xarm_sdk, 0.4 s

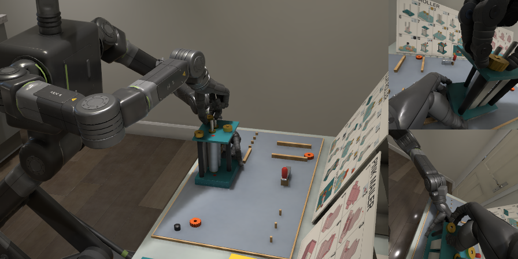R 456 48 169, 0 -1 -100, 30 95 -1, 26, tips 14 26 124, 24 67 125, 7 67 125, -9 40 62, -22 39 57. L 487 55 28, 2 -77 -64, -100 -2 -1, 67, tips 16 8 124, 16 -104 124, 6 -45 63, -10 -43 56, -22 -42 51. Base. Camera 895 -1253 821, -31 84 -45, 94 32 -6
right.set_servo_cartesian([456.3, 48.4, 169.2, -179.6, 0.0, 162.3])
right.set_gripper_position(228)
right.move_thumb(14.2, 26.3, 124.0)
right.move_index(24.2, 67.1, 125.3)
right.move_middle(6.6, 67.1, 125.0)
right.move_ring(-9.5, 39.9, 62.3)
right.move_little(-21.7, 39.4, 56.8)
left.set_servo_cartesian([487.4, 55.1, 27.7, -179.1, -50.4, -89.8])
left.set_gripper_position(597)
left.move_thumb(15.9, 7.8, 124.1)
left.move_index(16.2, -103.9, 124.4)
left.move_middle(6.2, -45.2, 62.9)
left.move_ring(-10.1, -43.1, 55.8)
left.move_little(-21.8, -41.6, 51.0)
base.move(0.0, 0.0, 0.0)

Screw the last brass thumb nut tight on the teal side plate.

right.set_servo_cartesian([458.1, 50.6, 169.3, -180.4, 0.0, 200.0])
right.set_gripper_position(143)
right.move_thumb(14.7, 32.4, 124.0)
right.move_index(23.1, 65.4, 125.5)
right.move_middle(6.6, 60.6, 125.1)
right.move_ring(-9.5, 39.9, 66.3)
right.move_little(-20.6, 39.4, 59.4)
left.set_servo_cartesian([487.6, 55.5, 25.3, -179.9, -50.3, -89.1])
left.set_gripper_position(464)
left.move_thumb(17.9, -18.2, 127.1)
left.move_index(14.3, -83.1, 128.6)
left.move_middle(6.3, -44.5, 62.4)
left.move_ring(-10.2, -43.4, 55.6)
left.move_little(-21.1, -40.7, 51.7)
base.move(0.1, -0.1, 0.0)
